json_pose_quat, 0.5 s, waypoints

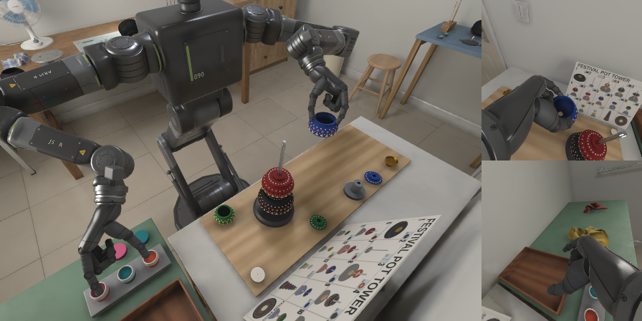R 446 -463 996, 73 10 -67, 13 -99 0, 58, tips 15 -3 124, 15 97 125, 6 44 74, -10 41 66, -21 39 59. L 447 124 1105, 41 -59 -69, -82 -57 0, 34, tips 15 -13 124, 15 -79 125, 6 -45 63, -10 -43 56, -22 -42 51. Base. Camera 741 -383 1515, -55 41 -73, 61 79 -1
{"right": {"position": [0.446, -0.463, 0.996], "rotation": [0.027, -0.913, -0.060, -0.404], "gripper": 0.058, "thumb": [0.015, -0.003, 0.124], "index": [0.015, 0.097, 0.125], "middle": [0.006, 0.044, 0.074], "ring": [-0.010, 0.041, 0.066], "little": [-0.021, 0.039, 0.059]}, "left": {"position": [0.447, 0.124, 1.105], "rotation": [0.181, 0.814, -0.429, 0.348], "gripper": 0.034, "thumb": [0.015, -0.013, 0.124], "index": [0.015, -0.079, 0.125], "middle": [0.006, -0.045, 0.063], "ring": [-0.010, -0.043, 0.056], "little": [-0.022, -0.042, 0.051]}, "base": [0.000, 0.000, 0.000]}

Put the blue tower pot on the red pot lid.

{"right": {"position": [0.446, -0.463, 0.995], "gripper": 0.059, "ring": [-0.010, 0.041, 0.067]}, "left": {"position": [0.443, 0.031, 1.155], "rotation": [0.218, 0.766, -0.507, 0.330], "gripper": 0.020, "thumb": [0.016, -0.028, 0.123], "index": [0.016, -0.065, 0.124], "middle": [0.006, -0.045, 0.062], "ring": [-0.010, -0.044, 0.055], "little": [-0.021, -0.041, 0.051]}}
